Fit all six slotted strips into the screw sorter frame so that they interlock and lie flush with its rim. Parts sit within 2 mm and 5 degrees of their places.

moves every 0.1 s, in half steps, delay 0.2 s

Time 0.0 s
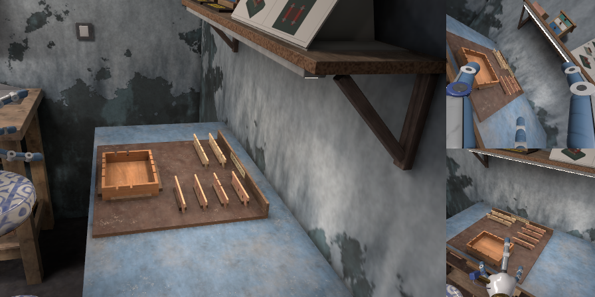C525 R394593452568506573570463438142t500418647i571541647m429541647e294556453

hold
R504500499t500506500i495497500m505497500
R510500499t500512500i490494500m510494500
R510500499i490494500m510494500
Rt500509499i491495499m509495499
Rt500506500i491495500m509495500
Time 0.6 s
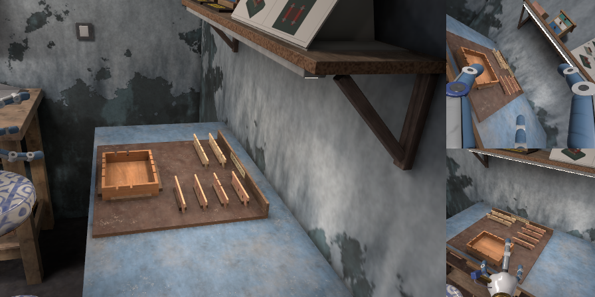C525 R396593452568506573570463438130t500427647i563537647m437537647e295556452

Rt500505500i490495500m510495500
R500500500t500506500i490494500m510494500
Rt500507500i490494500m510494500
R501500502498500501500t500508500i490494500m510494500
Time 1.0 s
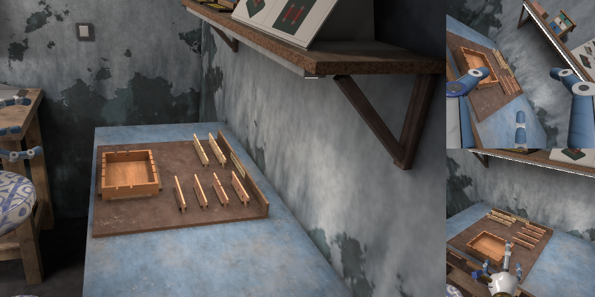C525 R396593452568506573570463438108t500435647i552531647m448531647e295556452

R503502503492502502500t500508500i490494500m510494500e498496509
R506506507483502505500t500508500i490494500m510494500e497492518
R511508509475504507500t500508500i490494500m510494500e495490526
R515510508467506509500t500509500i489494500m511494500e496486537
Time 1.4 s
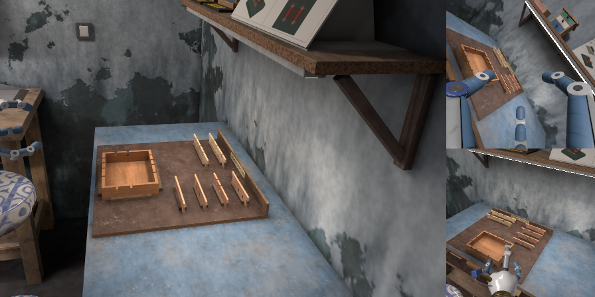C525 R396594453569510572569461439084t500444647i541524647m459524647e295555453

R517514508460508511500t500509500i489494500m511494500e496482545
R521516502452512513500t500512500i489494500m511494500e498480552
R526516497446514513500t500512500i489494500m511494500e502478558
R528516490439514513500t500512500i494496500m506496500e507478562
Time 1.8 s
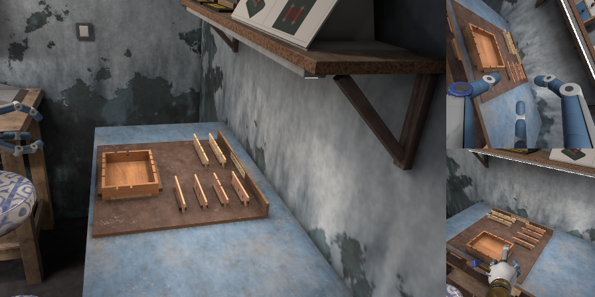C525 R399597454570530565570453446062t500454647i530518647m470518647e294553460

R533514485435514512500t500512500i495497500m505497500e514478565
R538510479432514511500t500512500i496498500m504498500e520480565
R543504476435512506500t500503499i496497498m504497498e525482561
R547498476435510504500t500510496i485491493m515491493e531484560
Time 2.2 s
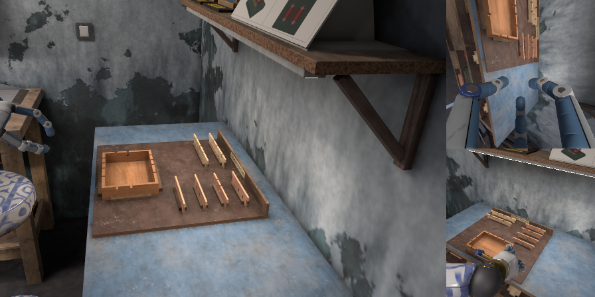C525 R406601450571562533571438466036t500470647i521512647m479512647e296548473

R551492482436506501500t500504500i499500500m501500500e534484555
R554488487440502500500t500506499i494497498m506497498e534486547
R556488493445500497500t500512496i488493494m512493494e536490540
R556488501453496494500t500500501i505503502m495503502e534494532
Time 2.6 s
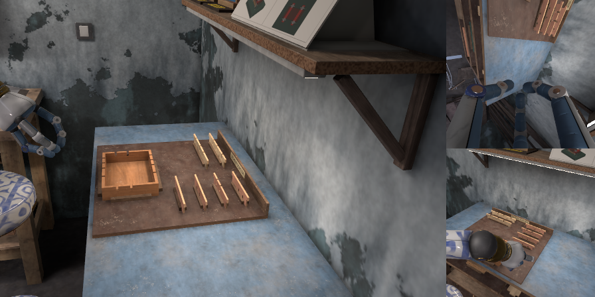C525 R416601445570571496571430494018t500479645i513507644m487507644e302544485

R552488508459494495500e530494527
R547488512467492495500e529496521
R539492514474492495500e523496514
R530494512480492495500e517498510
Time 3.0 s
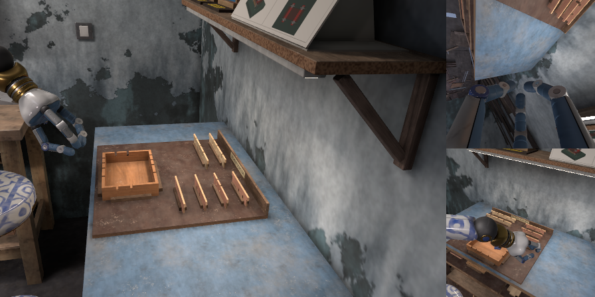C525 R428598444572565475569431520020t500480646i515509646m485509646e310542492

R522496511488494495500i501500500
R512498505493496498500
hold
hold
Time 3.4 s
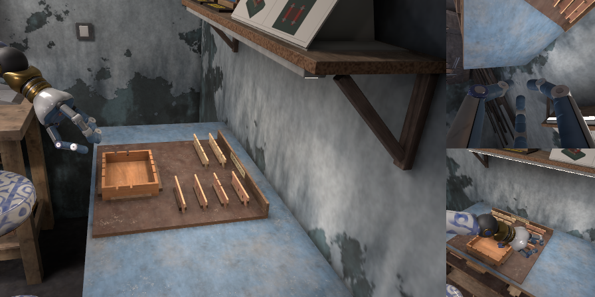C525 R434597446575559470566432532026t500479647i518511647m482511647e314542495

hold
R500494500
R500480500e498482501
R500464500e499464502
R500450500e499456502
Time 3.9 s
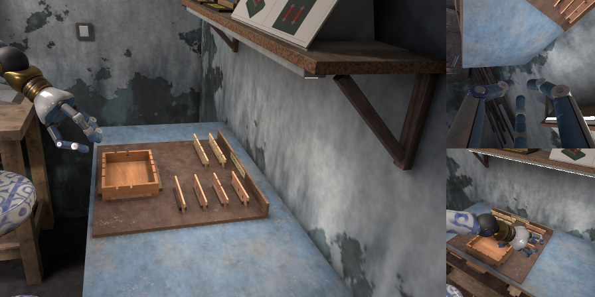C525 R434596446575559470566432533026t500479647i518510646m482511647e314542495

R500450500e498458501
R500456500e498458501
R500458500e500458500
R500462500e500458500
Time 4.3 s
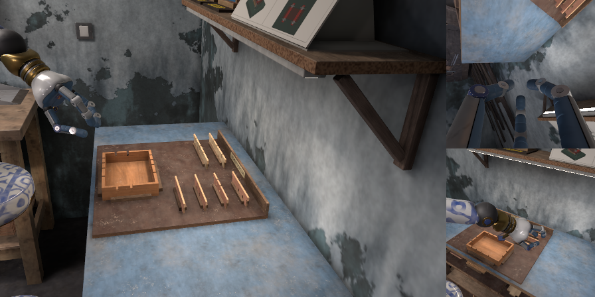C525 R434586446575559470566432533026t500479647i518510646m482511647e314534495

R500466500e500458500
R500476500e502462499
Re502480499
hold
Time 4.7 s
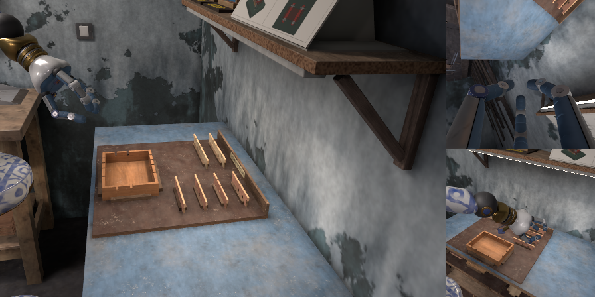C525 R434578446575559470566432533026t500479647i518510646m482511647e314525495

hold
hold
R500498500
B501500500
B507502502
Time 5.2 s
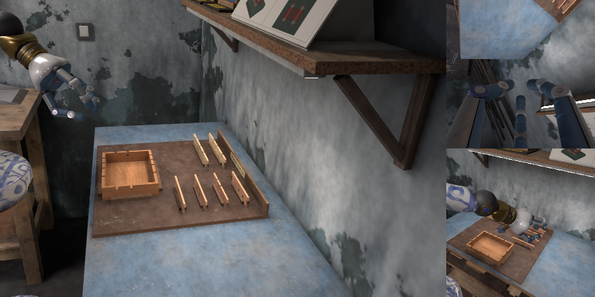C525 R434577447575559470566432533026t500479647i518510646m482511647e315522495

B517506505
B527509508
B535512510
B540514511
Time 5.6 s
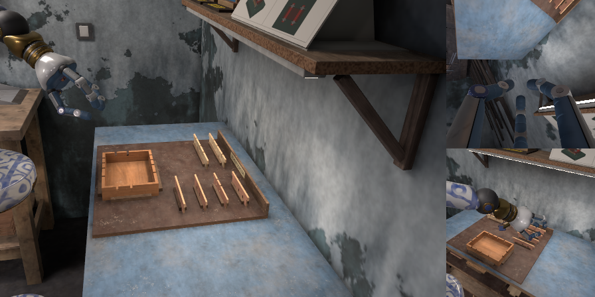C525 R439577450576559471566432533026t500479647i518510646m482511647e317522497

B541514511
B542514512
B539513511
B534512509
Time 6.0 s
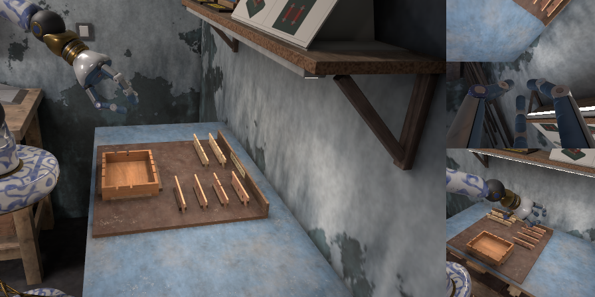C525 R453577462576559473565432535026t500479647i518510646m482511647e332522505

B526509507
B517506505
hold
hold
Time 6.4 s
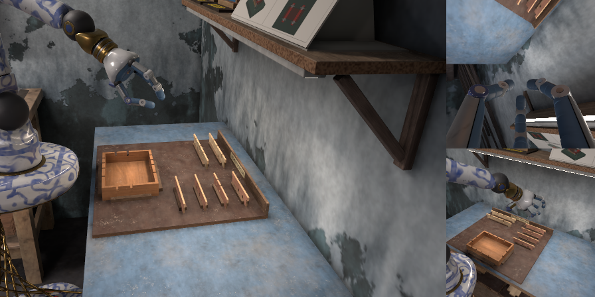C525 R468577474577559475564432537026t500479647i518510646m482511647e344522514

hold
hold
hold
hold
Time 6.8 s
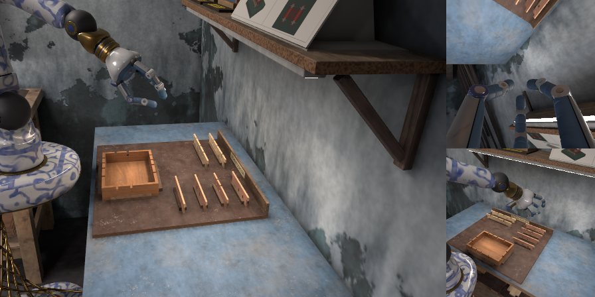C525 R469577475577559476564432537026t500479647i518510646m482511647e346522515

hold
R513518512501500504500
R526538525504500509500
R541558539506500519500
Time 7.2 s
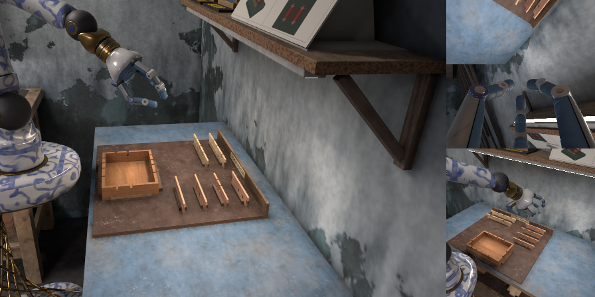C525 R469578475577559476564432537026t500479647i518510646m482511647e346522515

R548568545507500525500
R553574548508500529500
R551572549511500533500
R548570547511500534500
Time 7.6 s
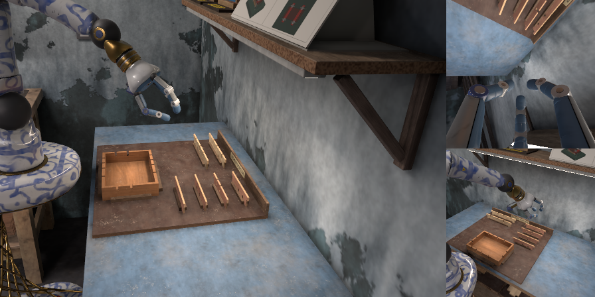C525 R478591483567571478573441534026t500479647i518510646m482511647e358521513

R548568545511498533500
R548566545511498533500
R546566544509500535500
R548568543509500535500
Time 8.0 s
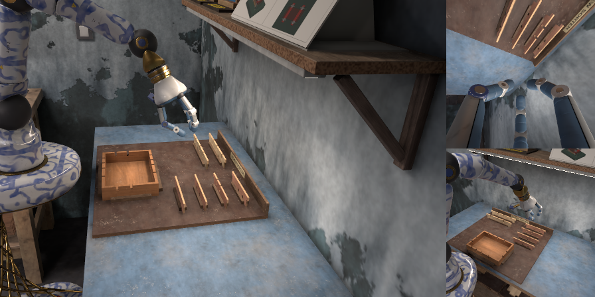C525 R488606493548587485586458530026t500479647i518510646m482511647e379524504

R548568543511500533500
R548570545511500533500
R550572547509500533500
R555574548508500529500
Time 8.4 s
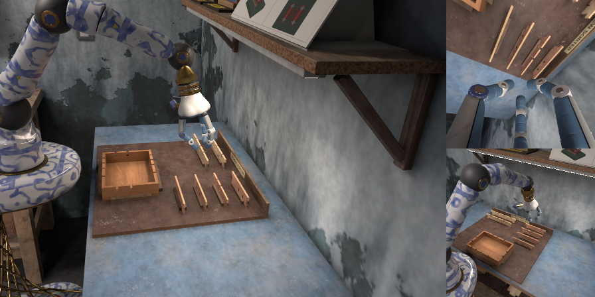C525 R497621503524597492594480528026t500479647i518510646m482511647e403536500

R552576546509500525500
R543574540506500519500
R533568530505500513500
R518558519
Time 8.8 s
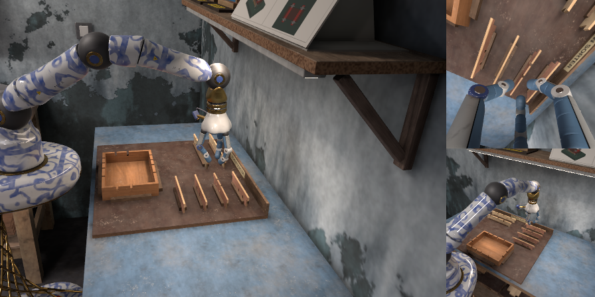C525 R508637513502600498596499527026t500479647i518510646m482511647e426558502

R510546508
R503526504
hold
hold
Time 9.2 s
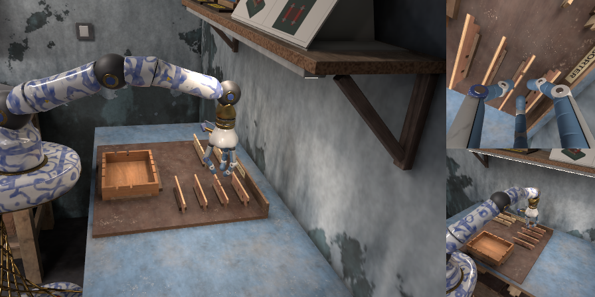C525 R512648517497600500596503527026t500479647i518510646m482511647e434572506

hold
hold
R503512493
R506526489
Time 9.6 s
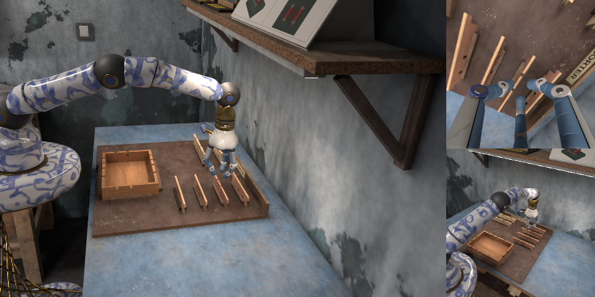C525 R512649517498600500596502527026t500479647i518510646m482511647e434572506

R506532489498502500500
R503530493t500503500i498499500m502498500
R500528498t500505500i496498500m504497500
R498524498t500505500i496498500
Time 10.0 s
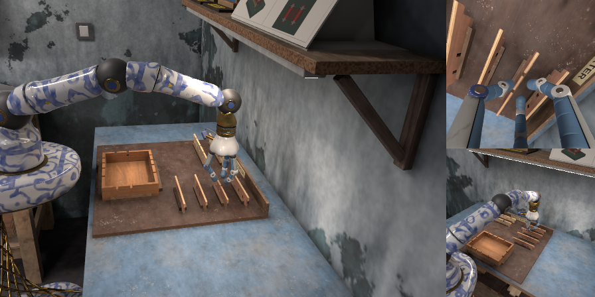C525 R513654515497600499597503526026t500479647i518510646m482511647e435575506

R498514500t500505500i496498500m505498500
Rt500505500i496498500m505498500
R500500500t500505500i496498500m505498500
Rt500505500i496497500m505497500
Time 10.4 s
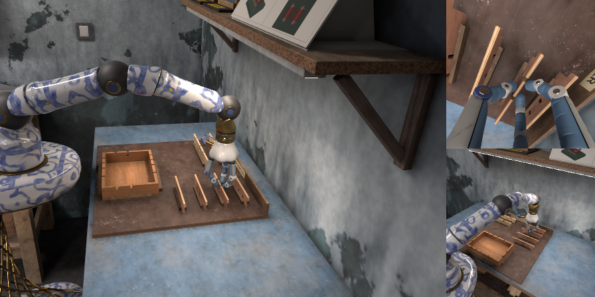C525 R512658515497600499597503526015t500485647i514508647m486508647e436576505

Rt500500499i495497500m505497500
Rt500499499m505496499
Ri495496499m506496499
Rt500507497i494496496m506495496
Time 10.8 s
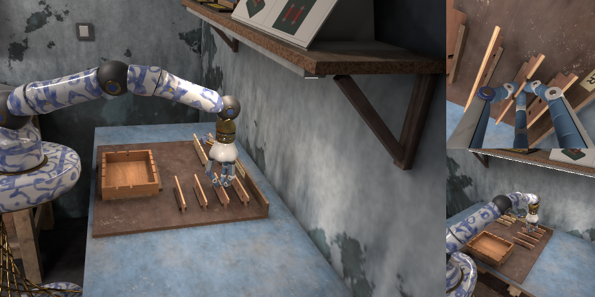C525 R512658514498600499597503526008t500487647i510506647m491506648e436576505

Rt500518491i484490488m516489488
Rt500527485i474485478m525484477
Rt500527483i473483476m527482475
Ri473483475
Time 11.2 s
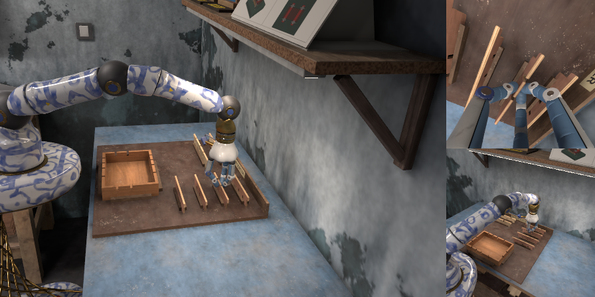C525 R512658514498600499597503526002t500488646i506505645m495504646e436576505

R500496500t500525484m527482474
R502478500
R500454500
R495426503
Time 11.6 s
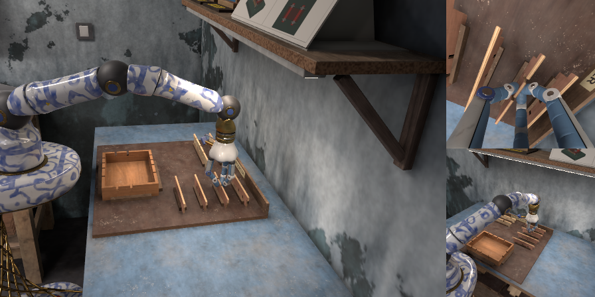C525 R512658514497600499597503526001t500489646i506505645m496504645e436576505

R485414505500498500500i473483476
R452430514500484500500e458422482
R415460524500468500500
R394482530500454502500
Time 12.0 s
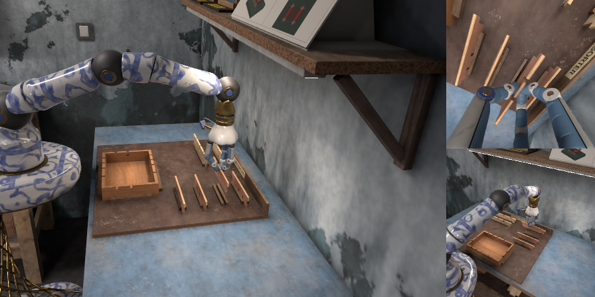C525 R510643515498600499596502528001t500489646i506505645m496505645e433569506

R388494533501444504500
R388500533501436504500
R388500533503432504500
R388500533503428504500
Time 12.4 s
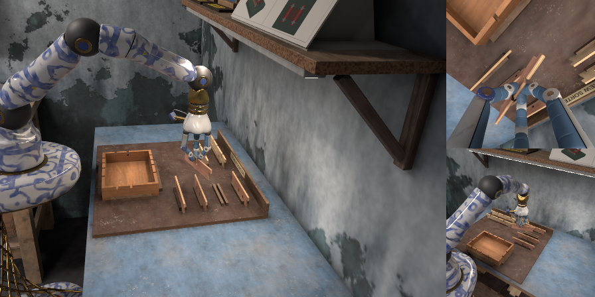C525 R491639521498600498584503555001t500489646i506505645m496505645e419549501

R390500533501426506500
R388498533501426506500
R388498533501428506500
R388498533501432504500
